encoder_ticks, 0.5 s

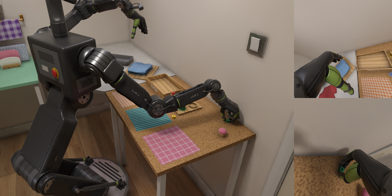R joints 30 31 24 65 -7 -72 31, 487 -648 15, 0 -2 -100, 44 -90 2, 14, tips 15 30 124, 24 57 125, 6 60 125, -10 41 60, -22 40 54. L joints 111 7 -79 89 74 -98 79, 480 -63 366, 0 0 -100, -100 0 0, 96, tips 15 12 123, 21 -106 124, 4 -106 125, -13 -107 122, -28 -104 102. Torso joints 397. Base. Camera -513 -910 731, 66 53 -52, 62 -78 -1
2388,2406,2318,2784,1971,1227,2395,14,15,30,124,24,57,125,6,60,125,-10,41,60,-22,40,54,3308,2123,1144,3055,2884,935,2950,96,15,12,123,21,-106,124,4,-106,125,-13,-107,122,-28,-104,102,397,0,0,2048

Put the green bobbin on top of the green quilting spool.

2383,2412,2319,2835,1980,1181,2389,0,16,36,123,23,56,125,6,58,124,-10,41,59,-21,40,54,3308,2124,1144,3057,2884,935,2952,96,15,12,123,21,-106,124,4,-106,125,-13,-107,122,-28,-104,102,397,0,0,2048
